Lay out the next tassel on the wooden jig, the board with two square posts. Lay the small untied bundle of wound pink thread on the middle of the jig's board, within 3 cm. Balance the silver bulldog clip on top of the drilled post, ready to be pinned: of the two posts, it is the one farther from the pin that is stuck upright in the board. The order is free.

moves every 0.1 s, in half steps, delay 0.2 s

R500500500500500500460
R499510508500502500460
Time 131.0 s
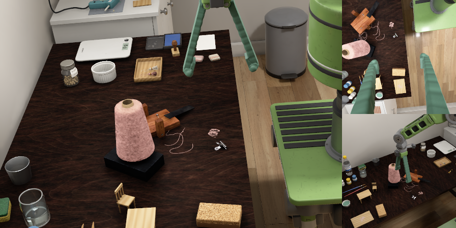C534 R514682571500600500600500497140e580545615

R498528520500504500460
R496546532500506500500
R495560544500510500500
R494572552500514500460
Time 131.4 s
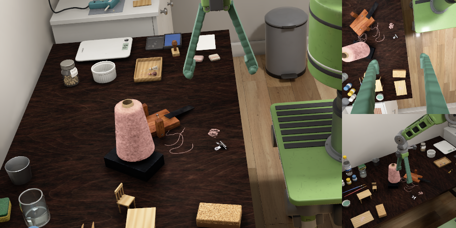C534 R514686574500600500600500495139e579546616

R495580559500516500460
R493584560501516502460
R493586560501518502460
R495586562501518502460
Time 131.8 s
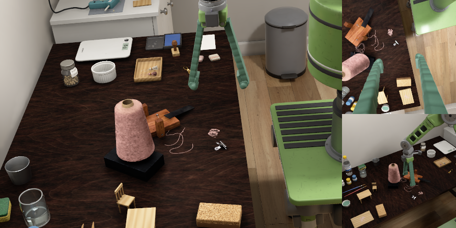C534 R513703586501600500599499485107e572550617

R495584562500518503460
R495584559500518503460
R494586558501518502464
R493582550500516500500
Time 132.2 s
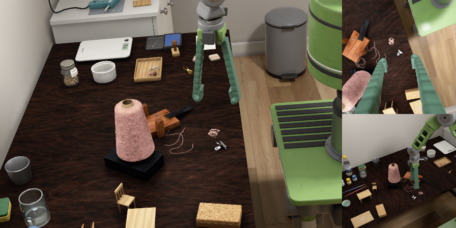C534 R511722599500600500596500471079e562558620

R495576544500514500500
R497566534501510502500
R498558525501508502500
R498548520501506502500
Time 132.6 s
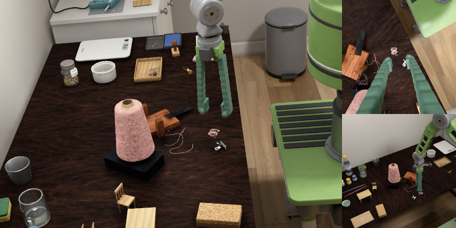C534 R510740610501600499592499460048e551569623

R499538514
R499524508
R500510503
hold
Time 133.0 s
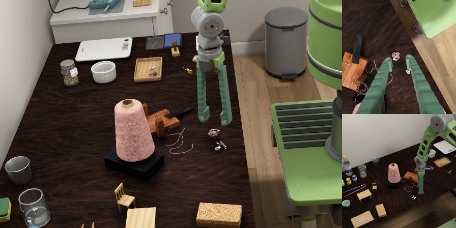C534 R510750614501600500590499457048e545577624

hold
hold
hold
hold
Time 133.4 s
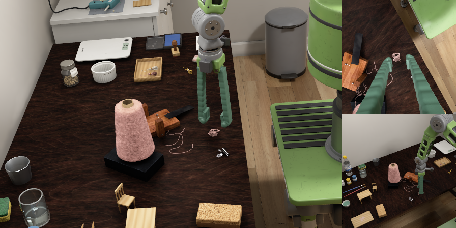C534 R510750614500600500590500457048e544578624

R495516507500496500500
R490534513500490500500
R492542512500490500500
R495538507500494500500
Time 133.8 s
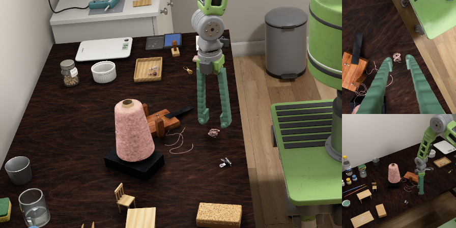C534 R509753615500600500591500459048e543579624

R497528503
R498520501
R500510500
hold
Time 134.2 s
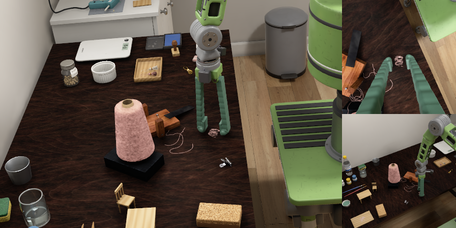C534 R508760616501600500593499463048e539587625

R500502500500498500500
hold
hold
R502502499500500500460
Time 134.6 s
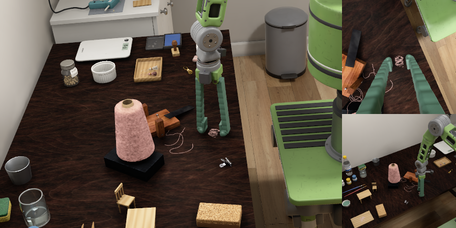C534 R508761616500600500593500464048e539587625

R502500499500500500490
R500500500500500500490
R500500500500500500460
R500500500500500500460
R500500500500500500460
R500500500500500500460
hold
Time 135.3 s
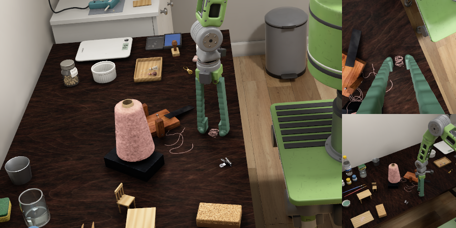C534 R508761616500600500593500464039e539587625

hold
hold
hold
hold
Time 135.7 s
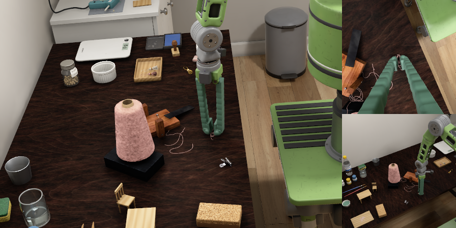C534 R508761616500600500593500464004e539587625

R500482500
R500462500
R500446500
R500438500
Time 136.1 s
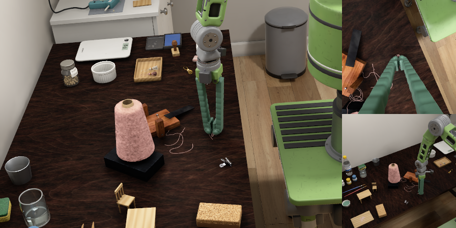C534 R508759616500600500593500464000e540586625

R500438500
R501446502
R500460500
R500472500
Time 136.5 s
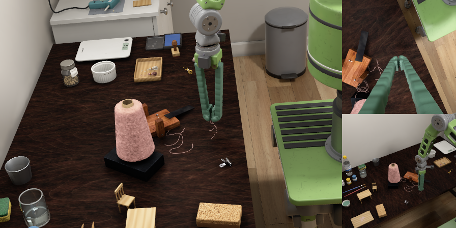C534 R508746616500600500593500464000e545575626

R499484498
hold
hold
hold
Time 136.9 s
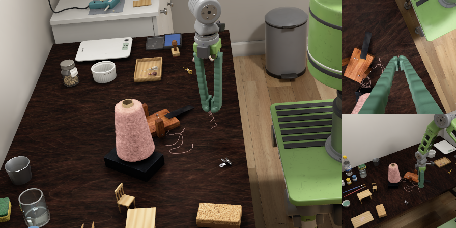C534 R508739616500600500593500464000e549570627

hold
hold
hold
hold
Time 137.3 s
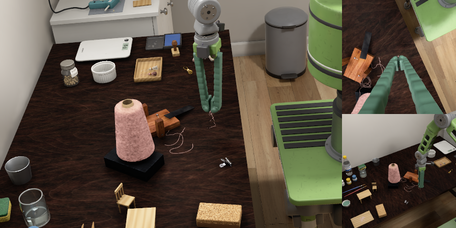C534 R508739616500600500593500464000e549570627

hold
hold
hold
hold
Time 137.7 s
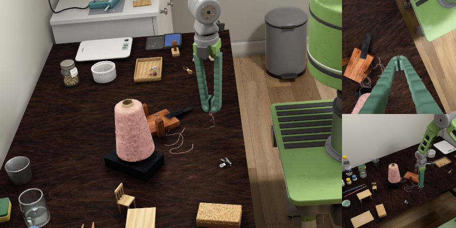C534 R508739616500600500593500464000e549570627

hold
hold
hold
hold
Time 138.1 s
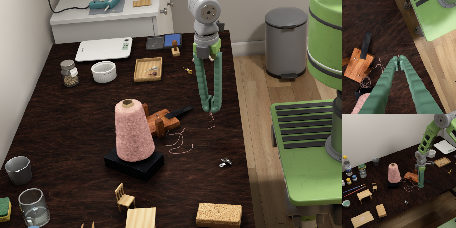C534 R508739616500600500593500464000e549570627

hold
R484490506500508500500
R468480511500516500500
R458474515500524500500
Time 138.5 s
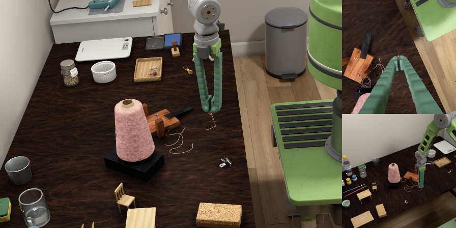C534 R508739616500600500593500464000e549570627

R450472516500532500500
R446474517500536500500
R446480520500536500500
R445488518500536500500
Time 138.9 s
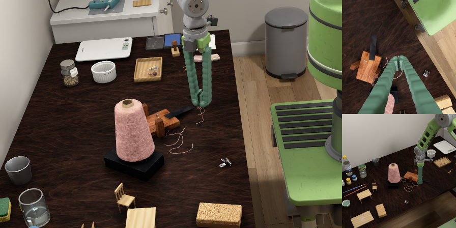C534 R500735618500600500587500451000e548570630

R443492519501536502500
R443496519501534502500
R443500519500534503500
R440500519498536501500
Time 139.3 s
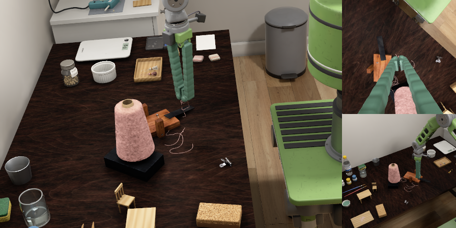C534 R486731623501600500567500426000e545573634

R440502519500534500500
R439512520501528502500
R439524520501522502500
R455546515500514503500
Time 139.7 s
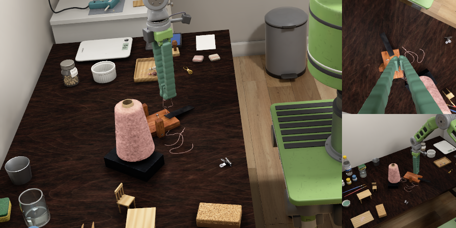C534 R473731627501600500545499411000e540580637

R475564508500504503500
R493566504
R498558501
R500548500
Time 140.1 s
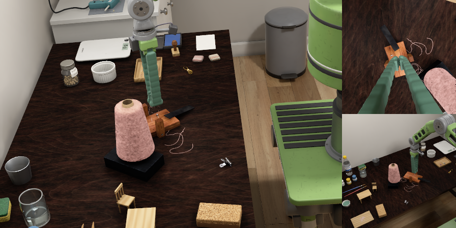C534 R464740630501600500535500406000e534593639

R500540500
R500532500
R500524500
R500512500
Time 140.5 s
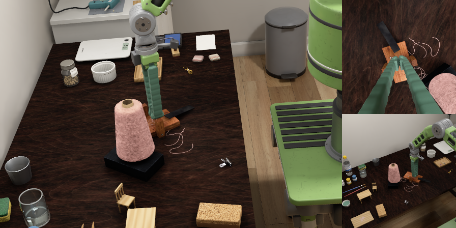C534 R463750631500600500535500407000e531601638

hold
hold
R500500500500500500518
hold
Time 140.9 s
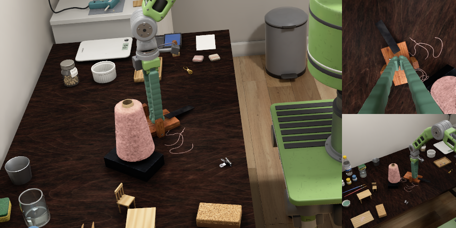C534 R463755631500600500536500407000e531603638

hold
hold
hold
hold
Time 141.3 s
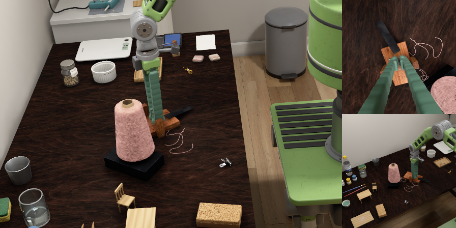C534 R463755631500600500536500407007e531604638

hold
hold
hold
R500478500500500500534
R500454497
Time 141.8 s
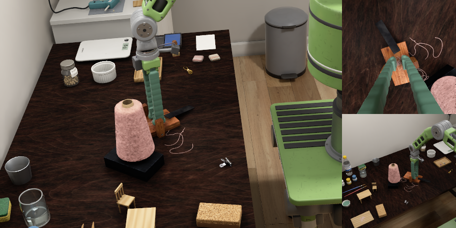C534 R463755631500600500536500407018e531604638

R509438489
R523436475
R544454453
R564480433
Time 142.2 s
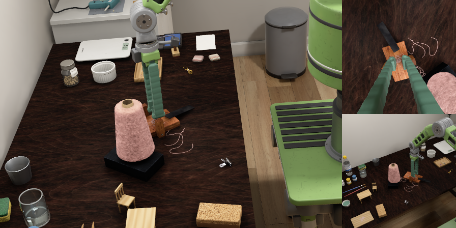C534 R464748630500600500536500407021e533596638

R570500425
R570506422
R570506422
R572506424
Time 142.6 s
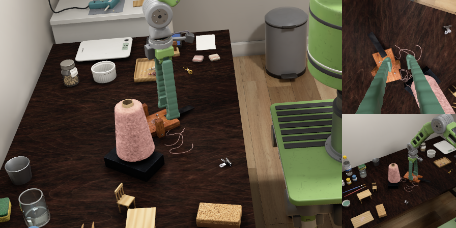C534 R477740617499600500536501407052e539585630

R572506424
R572506424
R569508424
R567514428
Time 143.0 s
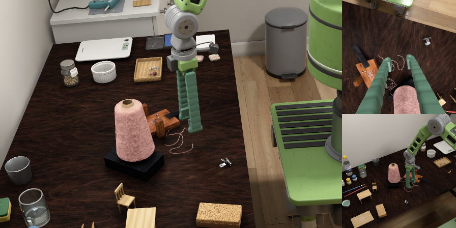C534 R493742599499600501536501407052e545580618

R559524437
R550530447
R539532459
R530530467
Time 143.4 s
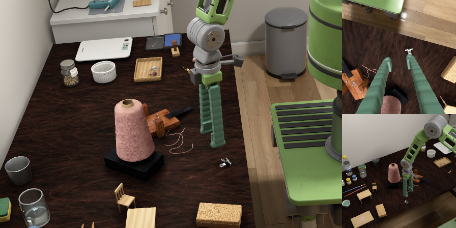C534 R507745584499600501536501407052e551579606

R523526475
R516520481
R508510491
hold
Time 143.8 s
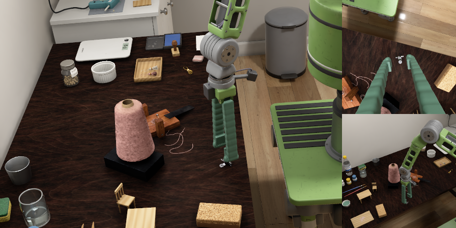C534 R515752576500600501536501407052e552583599

hold
R497518505500496500500
R495534510500492500500
R495536507
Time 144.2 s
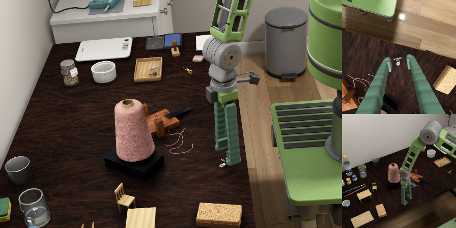C534 R516753575500600500536500407052e552584598

R497526503500498500500
R501514502
R500504500
hold
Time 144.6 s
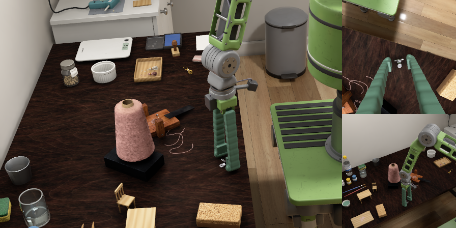C534 R515760576500600500539500408052e549590598

hold
R500500500500500500475
hold
hold
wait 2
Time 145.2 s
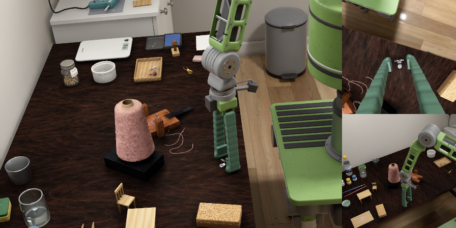C534 R515760576500600500539500408052e549590598

hold
hold
hold
hold
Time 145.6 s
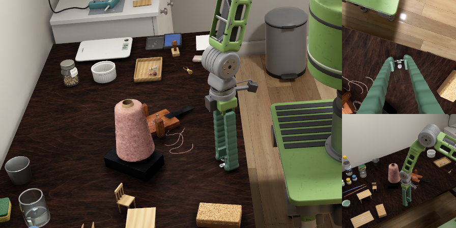C534 R515760576500600500539500408031e549590598

hold
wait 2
R500480500
R500456500
R500436500
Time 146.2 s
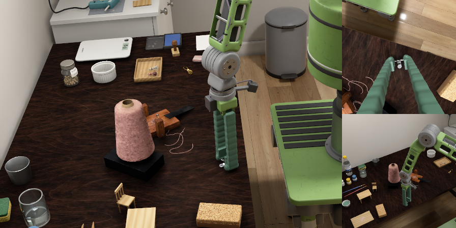C534 R515760576500600500539500408031e549590598

R497426503500498500500
R483424520
R464432541500498497500
R445458559500496497500
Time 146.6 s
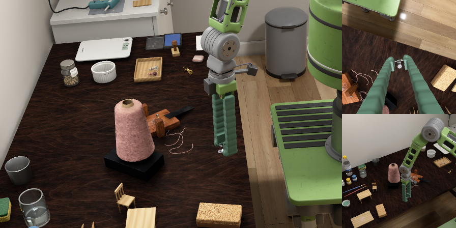C534 R514745577499600500540500408031e554580601

R435486568502494499500
R431500574501496502500
R428500576501496502500
R431500576501496502500
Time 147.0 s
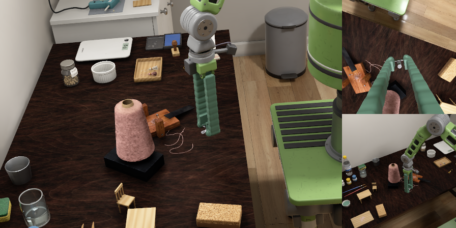C534 R502738590501600499543499410031e551575612

R431502576501496502500
R430500575503496503500
R430500575503496503500
R430500575501494502500
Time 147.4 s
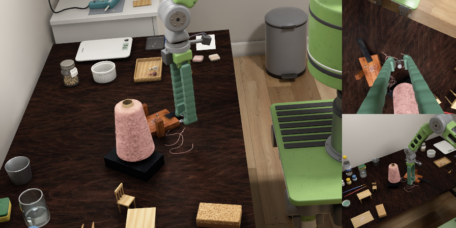C534 R486738607501600499546499411031e544579623

R433502575
R433500572501496502500
R437500569501496504500
R442500562
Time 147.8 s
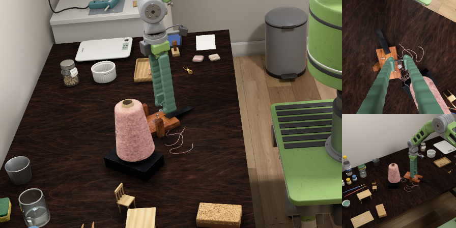C534 R472738622501600499548499413031e538586633

R449502554501498502500
R458506546
R466512537
R478516524
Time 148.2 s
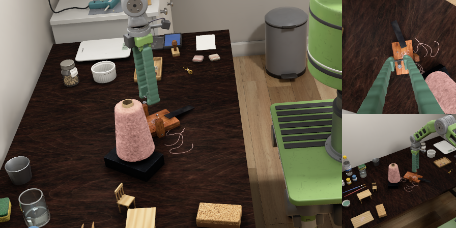C534 R458738637501600500551499414031e533594642

R489520512
R497514503
hold
hold
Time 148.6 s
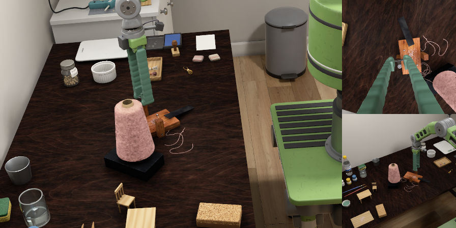C534 R454742641501600500551500414031e531601645

hold
R498510501
R498518504
R498518504
